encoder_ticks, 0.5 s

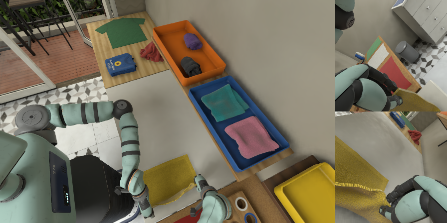R joints 62 51 -46 78 117 -82 -24, 567 -191 908, 2 -7 -100, 22 97 -6, 0, tips 17 35 103, 18 49 105, 4 46 104. L joints 86 16 -81 103 70 -56 39, 330 -189 906, 10 -7 -99, -4 100 -8, 0, tips 15 -34 104, 20 -48 105, 4 -46 104. Torso joints 244. Base. Camera 405 -198 1696, 21 46 -86, 92 -39 1
2756,2623,1522,2936,3379,1113,1776,0,17,35,103,18,49,105,4,46,104,3022,2227,1127,3222,2844,1416,2496,0,15,-34,104,20,-48,105,4,-46,104,244,0,0,2048

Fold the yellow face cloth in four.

2829,2536,1431,2914,3282,1096,1911,0,15,50,96,16,34,99,4,42,102,2882,2389,1141,3324,2798,1603,2334,0,15,-53,95,17,-34,99,3,-41,102,244,0,0,2048
